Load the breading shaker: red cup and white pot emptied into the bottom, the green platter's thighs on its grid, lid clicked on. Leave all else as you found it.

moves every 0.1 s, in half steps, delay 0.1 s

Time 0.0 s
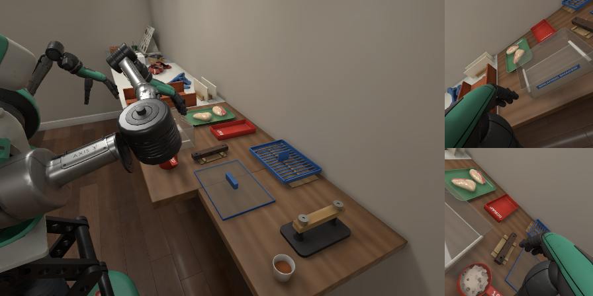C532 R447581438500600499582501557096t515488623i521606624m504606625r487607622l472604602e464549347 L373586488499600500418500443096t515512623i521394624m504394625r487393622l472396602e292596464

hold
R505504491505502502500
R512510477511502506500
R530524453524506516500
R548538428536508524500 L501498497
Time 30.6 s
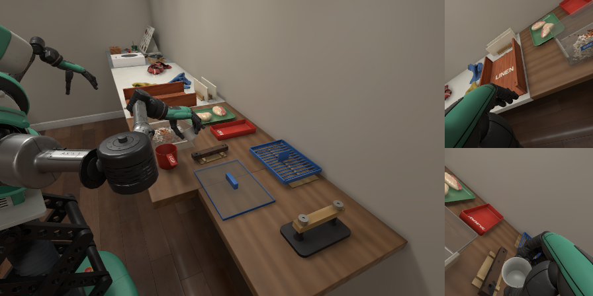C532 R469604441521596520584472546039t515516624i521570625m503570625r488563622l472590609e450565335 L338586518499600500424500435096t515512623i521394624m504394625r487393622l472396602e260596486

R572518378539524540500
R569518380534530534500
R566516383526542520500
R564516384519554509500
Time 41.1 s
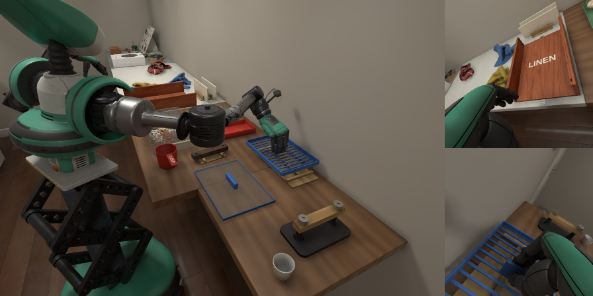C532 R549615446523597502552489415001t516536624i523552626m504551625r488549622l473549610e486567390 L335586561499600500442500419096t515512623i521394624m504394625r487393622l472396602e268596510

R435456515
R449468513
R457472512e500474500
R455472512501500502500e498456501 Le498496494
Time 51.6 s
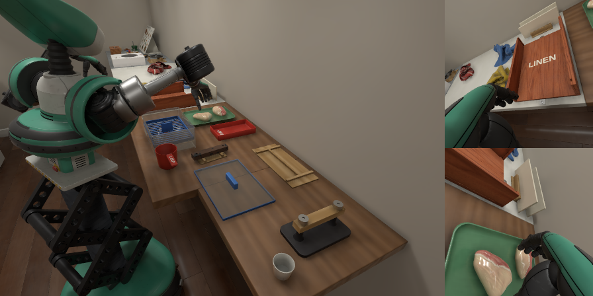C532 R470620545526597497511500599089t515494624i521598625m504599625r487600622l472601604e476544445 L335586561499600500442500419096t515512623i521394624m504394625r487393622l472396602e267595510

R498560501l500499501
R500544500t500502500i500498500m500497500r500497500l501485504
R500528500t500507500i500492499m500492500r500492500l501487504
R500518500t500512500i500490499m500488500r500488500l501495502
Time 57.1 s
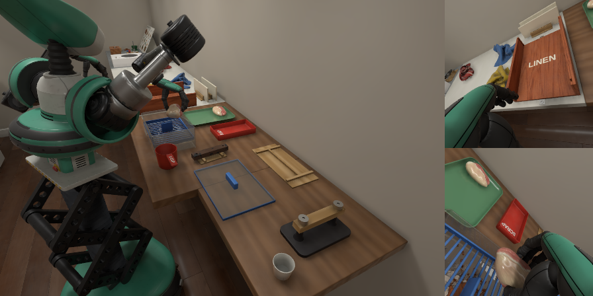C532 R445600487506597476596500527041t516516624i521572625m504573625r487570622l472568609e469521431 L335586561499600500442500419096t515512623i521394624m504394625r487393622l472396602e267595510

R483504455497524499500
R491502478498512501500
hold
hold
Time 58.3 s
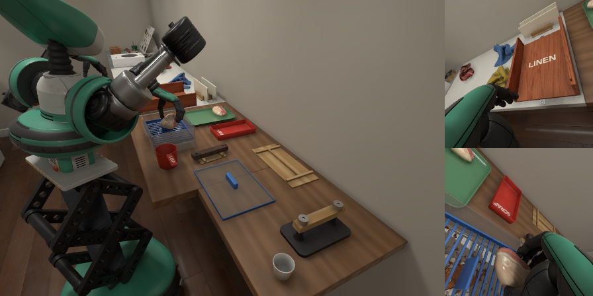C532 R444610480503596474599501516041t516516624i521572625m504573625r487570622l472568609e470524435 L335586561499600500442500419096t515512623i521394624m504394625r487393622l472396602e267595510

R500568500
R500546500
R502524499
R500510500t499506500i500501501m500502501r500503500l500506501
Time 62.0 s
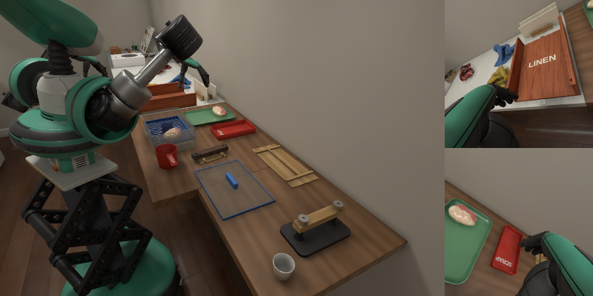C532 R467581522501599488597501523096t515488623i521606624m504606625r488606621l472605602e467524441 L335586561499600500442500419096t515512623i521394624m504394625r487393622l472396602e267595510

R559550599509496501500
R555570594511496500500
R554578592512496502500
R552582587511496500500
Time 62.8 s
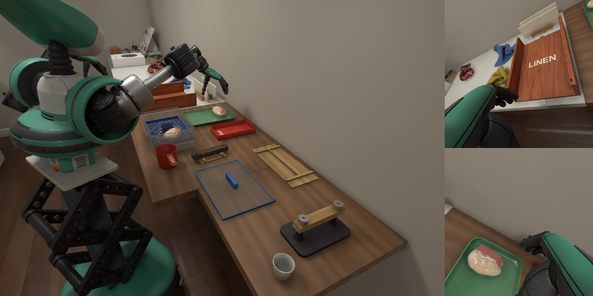C532 R487604556499600498596501527096t515488623i521606624m504606625r488606621l472605602e461547465 L335586561499600500442500419096t515512623i521394624m504394625r487393622l472396602e268596511

hold
hold
hold
hold
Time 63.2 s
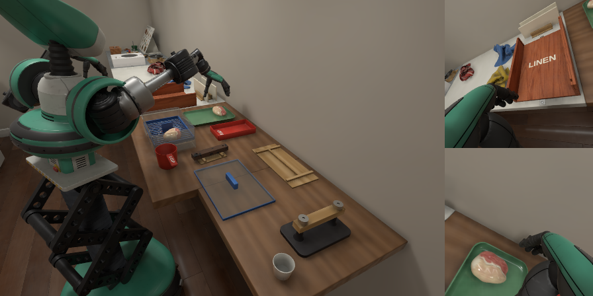C532 R488606558500600500596500528096t515488623i521606624m504606625r488606621l472605602e461548465 L335586561499600500442500419096t515512623i521394624m504394625r487393622l472396602e268595511

hold
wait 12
R505518507500502500500t500506501i500495501m500498500r500498500l500499501
R508538514500504500500t500509501i500489501m500493500r500492500l501495503
R512566523500506500500t500508501i500492501m500488500r500487500l501492504
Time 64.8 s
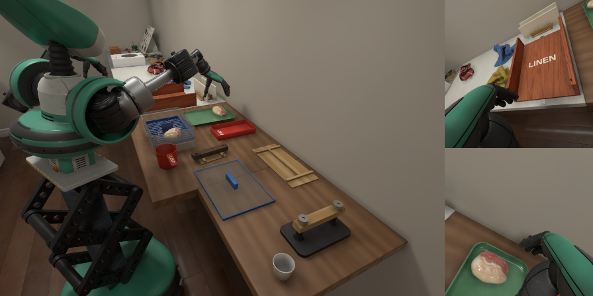C532 R489609559500600500596500527096t515491624i521602625m504605625r488605621l472604603e460551467 L335586560499600500442500419096t515512623i521394624m504394625r487393622l472396602e268595511

R513580527500508500500t500506500i500495500m500489500l501492504
R511584521t500506500i500495500m500495500l500498501
R507570512501504497500t500503500i500498500m501500500r500498500l500497501
R504550505t500508501i500496500m500498500
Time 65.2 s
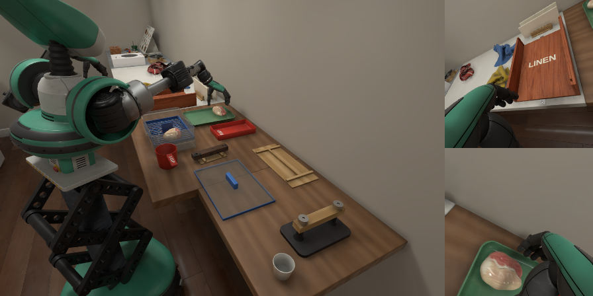C532 R491624564499600499597501523078t515501624i521593625m504594625r488593621l473596606e454563474 L335586561499600500442500419096t515512623i521394624m504394625r487393622l472396602e268595511

R500534500t500501500i500499500m500498500
R497522499
R493518499l499503499
R493514499
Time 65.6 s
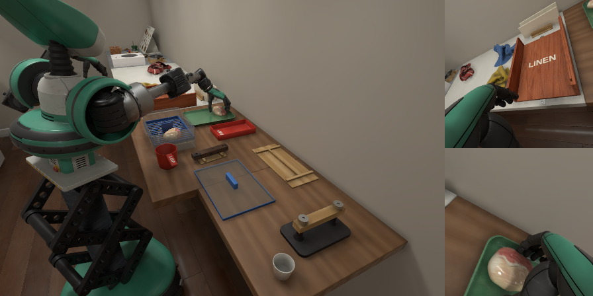C532 R491631564500600500598500522074t515503624i521592625m504592625r488592621l473590609e453566474 L335586561499600500442500419096t515512623i521394624m504394625r487393622l472396602e268595511

R493512499t500503500i500497500m500497500r500497500l499497501
R497508499t500509500i500491500m500491500r500491500l500491501
R500506500t500513500i500487500m500488500r500487500l500488500
Rt500512500i500487500m500488500r500488500l500491499
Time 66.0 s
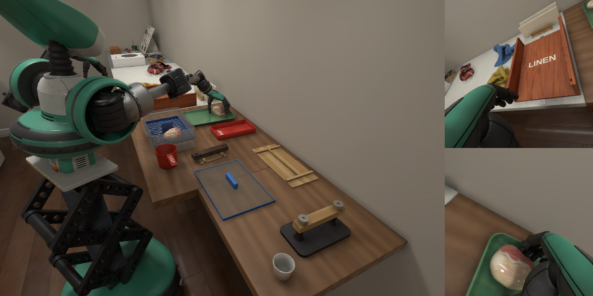C532 R490632564501600500598499522065t515508624i521588625m504588625r488587621l473584610e453566474 L335586561499600500442500419096t515512623i521394624m504394625r487393622l472396602e268595511

R500504500t500511500i500487500m500488500r500488500l500491499
R501504502t500505500i500488500m500488500r500489500l500495500
R503504501t500501500i500499500m501500500r500496500l500501500
Rt500508499i500498500m500501500r500498500l500501500
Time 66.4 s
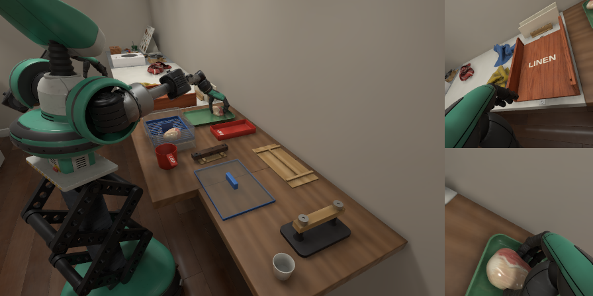C532 R491632564501600500598499522050t516511625i521577626m504576625r488575622l473574609e452567475 L335586561499600500442500419096t515512623i521394624m504394625r487393622l472396602e268595511

R502504499t500514498i500495499m500499499r500498500
Rt500516498
Ri500493499m500497500
Rt500512499m500497500r500496500l500499500
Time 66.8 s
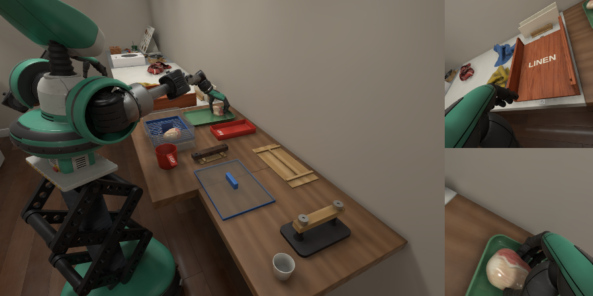C532 R491632564501600500598499522047t516515624i521577625m504577625r487575622l473575609e452567475 L335586561499600500442500419096t515512623i521394624m504394625r487393622l472396602e267595511

Ri500493499l500498500
Rt500512499m500497500
Rm500496500
Rr500496499l500499500
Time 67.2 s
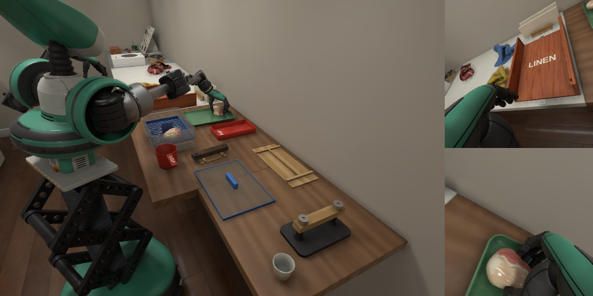C532 R491632564501600500598499522044t516517624i521576625m504576625r487574622l473574609e452567475 L335586561499600500442500419096t515512623i521394624m504394625r487393622l472396602e268595511

Ri500493500
Rt500512498l500499500
Ri500493499r500496500l500499500
R500502500m500496499l500499500
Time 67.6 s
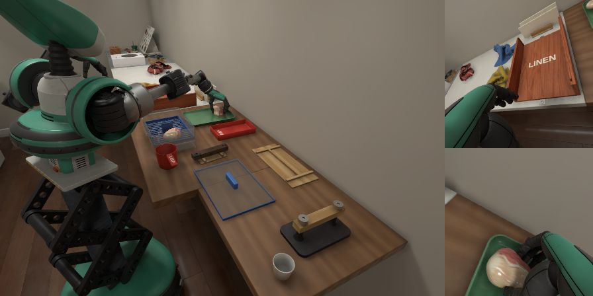C532 R492632564501600500598499522043t516517624i521576626m504575625r487573622l473573609e452567475 L335586561499600500442500419096t515512623i521394624m504394625r487393622l472396602e268595511

R500494500t500512498i500493499
R497482499
R489458489
R478436479
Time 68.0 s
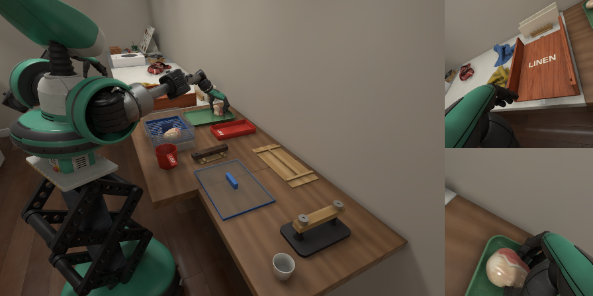C532 R491630564500600500597500522042t516518624i521576625m504575625r487572622l473572609e454564474 L335586561499600500442500419096t515512623i521394624m504394625r487393622l472396602e268596511

R460420462l500499500
R443420446
R434420437
R431424434
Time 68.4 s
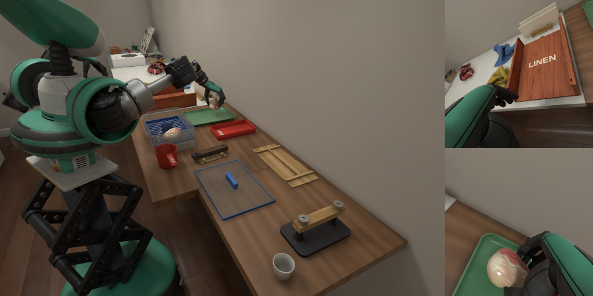C532 R483615556501600501598499522042t516518624i521576625m504575625r487572622l472571609e463548464 L335586561499600500442500419096t515512623i521394624m504394625r487393622l472396602e268595511

R428428433
R426436432
R422452429
R418472424
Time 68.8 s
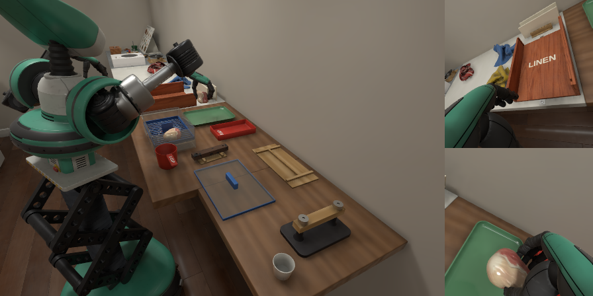C532 R468602542501600501598499522042t516518624i521576625m504575625r487572622l472571609e467536453 L335586561499600500442500419096t515512623i521394624m504394625r487393622l472396602e268595511

R414488419e505464465
R411494418
R411498418499500503500
R411502418
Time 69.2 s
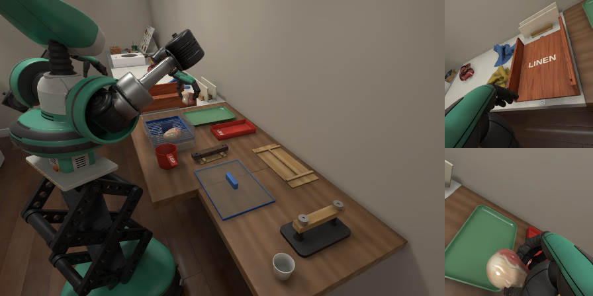C532 R451599526501600501598499522042t516518624i521576625m504575625r487572622l472571609e468530447 L335586561499600500442500419096t515512623i521394624m504394625r487393622l472396602e267595510

R415502421
R421502427
R439504443
R458504461e490488502
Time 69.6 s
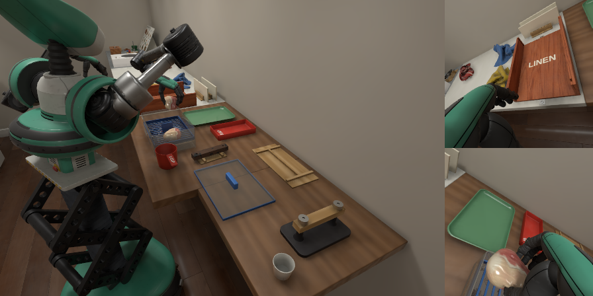C532 R435600510500600501597499522042t516518624i521576625m504575625r487572622l472571609e467527445 L335586561499600500442500419096t515512623i521394624m504394625r487393622l472396602e267595510

R479502481
hold
hold
hold
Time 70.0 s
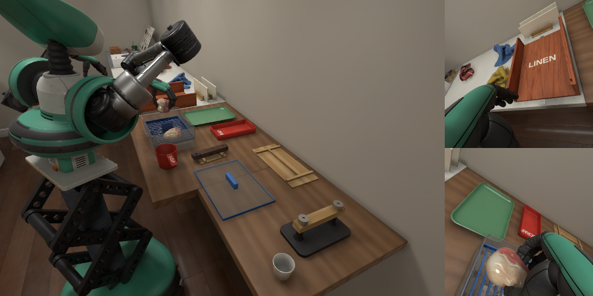C532 R431601507500600500598500522042t516518624i521576625m504575625r487572622l472571609e466526445 L335586561499600500442500419096t515512623i521394624m504394625r487393622l472396602e267595510

hold
R500500500
R500512500
R499530503
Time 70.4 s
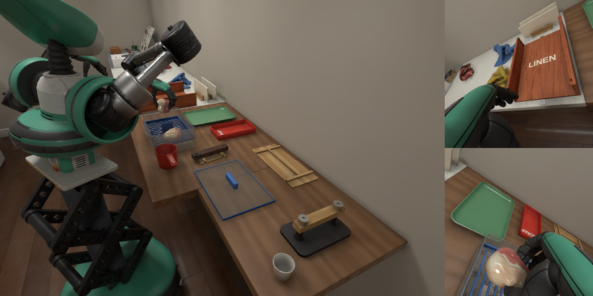C532 R431601507500600500598500522042t516518624i521576625m504575625r487572622l472571609e466526446 L335586561499600500442500419096t515512623i521394624m504394625r487393622l472396602e267595510

R499554503
R499572503
R500576500
R500568500
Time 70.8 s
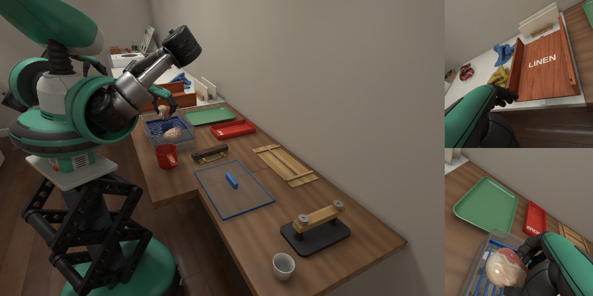C532 R431613507500600500598500522042t516518624i521576625m504575625r487572622l472571609e466532451 L335586561499600500442500419096t515512623i521394624m504394625r487393622l472396602e267595510

R500544500
R500524500m500497500
R500508500t499505500i500499500m500502501r500504500l500504501
R499504498t499492501i500510501m500512501r500514500l500517500
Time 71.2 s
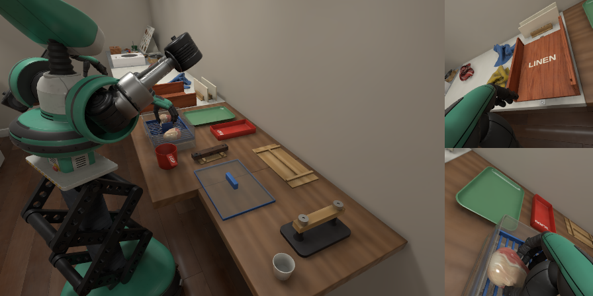C532 R431621507500600500598500522043t516518624i521576625m504575625r487572622l472571609e466535454 L335586561499600500442500419096t515512623i521394624m504394625r487393622l472396602e267595510

Rt499484500i500516500m500517500r501517500l500520499
Rt499486499i500514499m500515499r501516500l500517497
R500498500t499489499i500509499m500509499r500510499
R500496500t500496500i500503500m500503500
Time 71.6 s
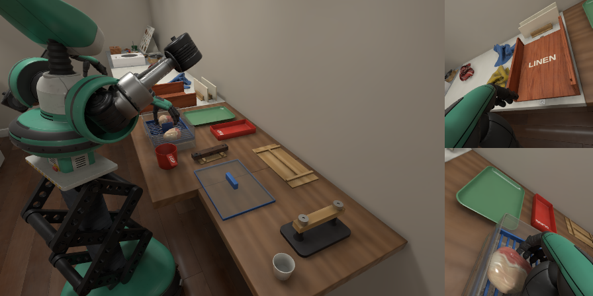C532 R431621507500600500598500522077t515501624i521593625m504593625r488591622l472594608e465535454 L335586561499600500442500419096t515512623i521394624m504394625r487393622l472396602e267595510

R500494500
R500494500t500502500i500499500
Ri500499500
R500496500
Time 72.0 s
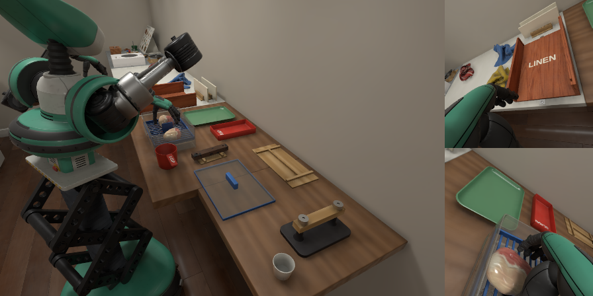C532 R431621507500600500598500522080t515500624i521594626m504595626r487594621l472595607e466534454 L335586561499600500442500419096t515512623i521394624m504394625r487393622l472396602e267595510

R500496500
R499496498
hold
hold
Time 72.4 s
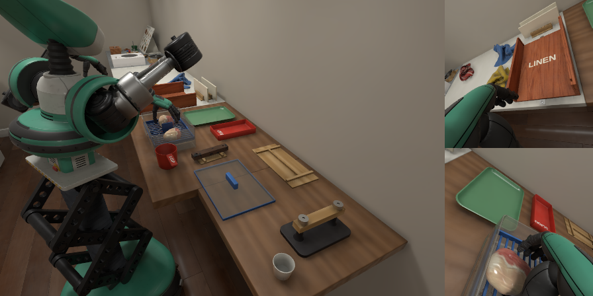C532 R431620507500600500598500522079t515500624i521594626m504595626r487594621l472595607e466534453 L335586561499600500442500419096t515512623i521394624m504394625r487393622l472396602e267595510

R500498500
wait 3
R500490500
R500476500
R500448500e498472479
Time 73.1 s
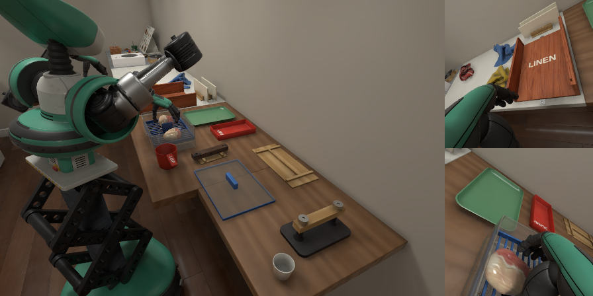C532 R431618507500600500598500522079t515500624i521594626m504595626r487594621l472595607e466533453 L335586561499600500442500419096t515512623i521394624m504394625r487393622l472396602e267595510

R502426499500498500500t500504500i500498500m500498500r500497500l500498501
R513404499499492498500t500509500i500492500m500492500r500491500l500493502
R528400499499484498500t500513500i500489500m500488500r500488500l500489502
R553416502501478497500t500512500i500489500m500488500r500488500l500489501
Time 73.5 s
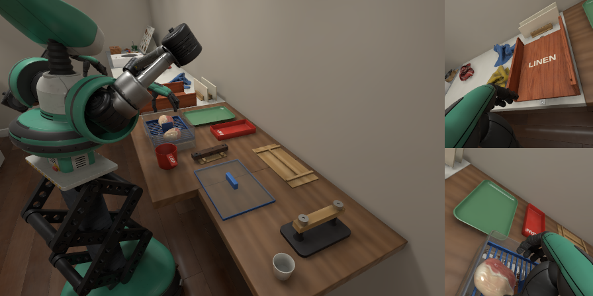C532 R433600507500600500596500527063t515508624i521586626m504587626r487586621l472587609e467526443 L335586561499600500442500419096t515512623i521394624m504394625r487393622l472396602e267595510

R579442502501472497500t500511500i500489500m500488500r500488500l500488500
R604470504501470497500t500505500i500493500m500493500r500495500l500496500
R619488504501470497500t500503500i500498500m500499500r500496500l500497500
R624500506501470497500t500499500i500498500m500498500r500498500l500498500e543540412
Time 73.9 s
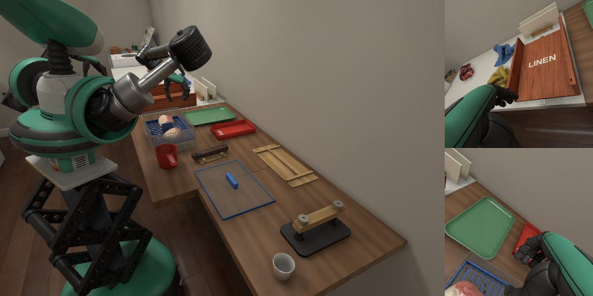C532 R452592508502600501589498546044t515518624i521576626m504576626r487576622l472578609e477530426 L335586561499600500442500419096t515512623i521394624m504394625r487393622l472396602e267595510

R623504504501470497500t500503500i500496500m500496500r500497500l500497500e536542415
R622512505501470497500t500502500i500497500m500498500
R617526505503470497500t500508499i500496499m500498499
R613548505503470497500t500499500i500499500m500499500
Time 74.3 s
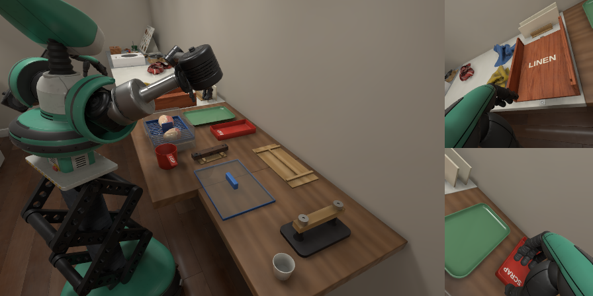C532 R477595509502600502577497564037t515521624i521573625m504574625r487573622l472575609e483539411 L335586561499600500442500419096t515512623i521394624m504394625r487393622l472396602e267595510

R606562505503468497500t500503500i500497500m500498500
R597570505501470497500t500499500i500501500m500499500
R588568504503472497500i500501500
R568556502503480497500t500499500i500501500
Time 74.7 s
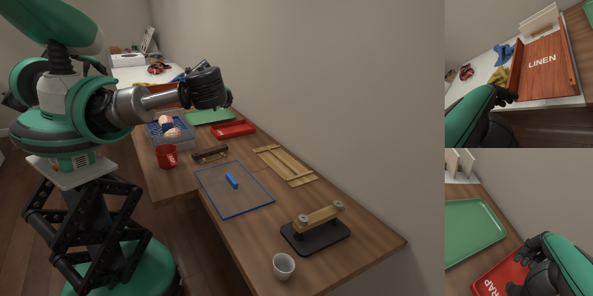C532 R497608511503600504562495578035t515522624i521572625m504572625r487573622l472575609e486549404 L335586561499600500442500419096t515512623i521394624m504394625r487393622l472396602e267595510

R546538502501486497500
R522518501
hold
R498500501
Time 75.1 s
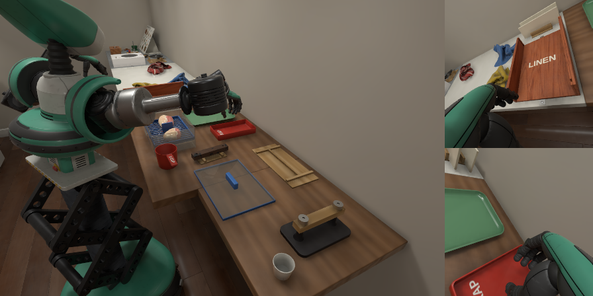C532 R503613511504600504557494582036t515521624i521572625m504572625r487573622l472575609e487552404 L335586561499600500442500419096t515512623i521394624m504394625r487393622l472396602e267595510

hold
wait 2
B499500499
B494498491
B484494477
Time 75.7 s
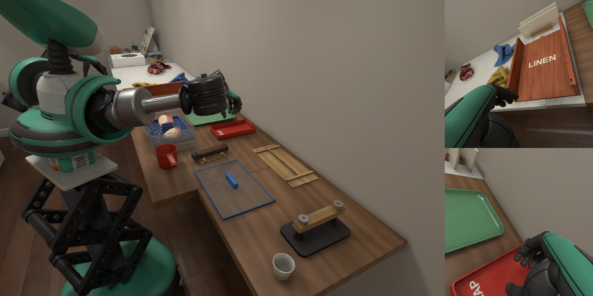C532 R503613510504600504557494582036t515521624i521572625m504572625r487573622l472575609e486552402 L336586561499600500442500419096t515512623i521394624m504394625r487393622l472396602e268595510

B471490459
B460487445
B452485434
B447484428
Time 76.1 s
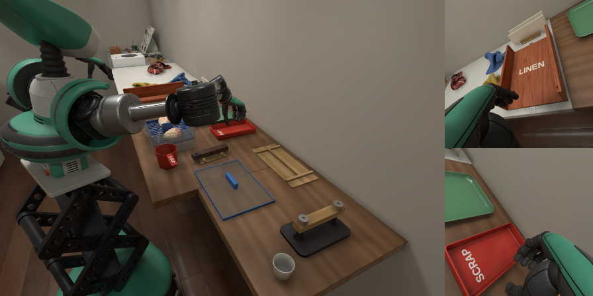C532 R507613481504600503567495574036t515521624i521572625m504572625r487573622l472575609e476552371 L347586551499600500432499427096t515512623i521394624m504394625r487393622l472396602e274595508

B446485426
B450486429
B456487437
B465489449
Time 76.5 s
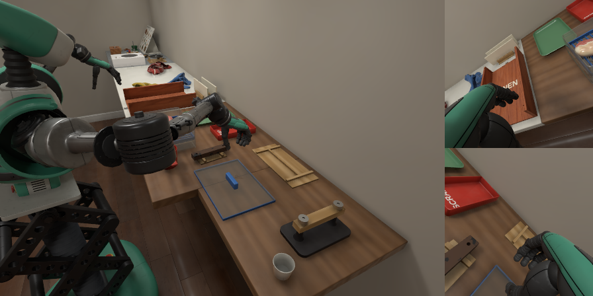C532 R505612430505600503580494559036t515521624i521572625m504572625r487573622l472575609e453552330 L363586531499600501419500442096t515512623i521394624m504394625r487393622l472396602e283595505

B475492465
B488496483
hold
hold
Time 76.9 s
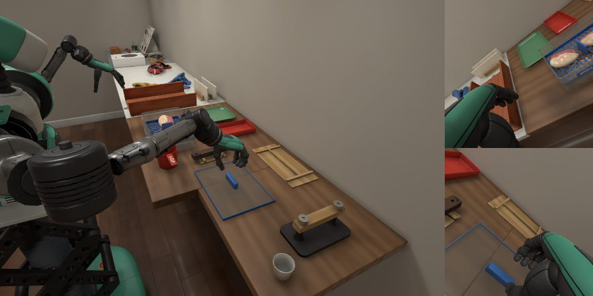C532 R501612409506600503585494552036t515521624i521572625m504572625r487573622l472575609e444552318 L368586521499600501414500449096t515512623i521394624m504394625r487393622l472396602e286595503

hold
hold
hold
hold
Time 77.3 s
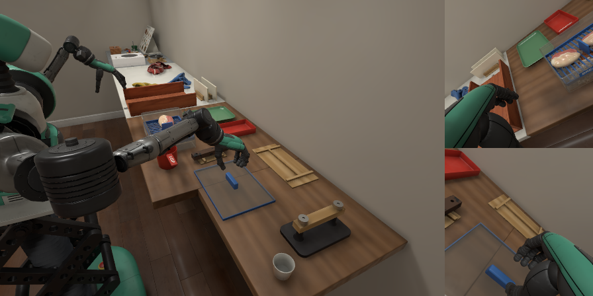C532 R502613410505600502585494553036t515521624i521572625m504572625r487573622l472575609e444552318 L368586523499600500414500449096t515512623i521394624m504394625r487393622l472396602e286595503

hold
hold
R502514504
R502528506
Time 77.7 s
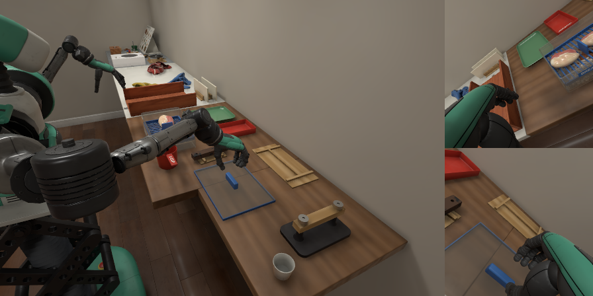C532 R502613410505600502585494553036t515521624i521572625m504572625r487573622l472575609e445552318 L368586523499600500414500449096t515512623i521394624m504394625r487393622l472396602e286595503

R502550510500498500500
R503564512t500502500i500497500m500498500r500497500l500498500
R503566507t500508500i500492500m500492500r500492500l500492500
R502554504t500511500i500488500m500488500r500488500l500488500
